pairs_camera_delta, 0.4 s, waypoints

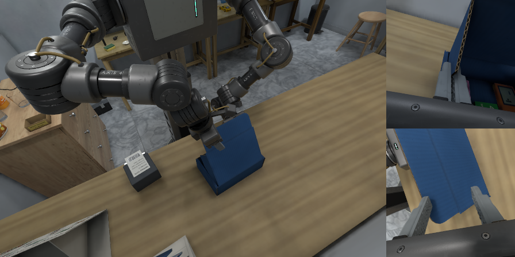R 74 32 608, 41 39 83, 36 76 -54, 62. L 234 47 788, 50 78 -37, -86 44 -25, 2. Base. Camera 762, -11 -64 -76

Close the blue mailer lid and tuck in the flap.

R: position x=+29 y=-4 z=+27 rotation rx=+3.8 ry=-3.8 rz=-5.9 | L: position x=+0 y=+0 z=+0 rotation rx=-0.4 ry=-0.3 rz=+0.3 grip=-2
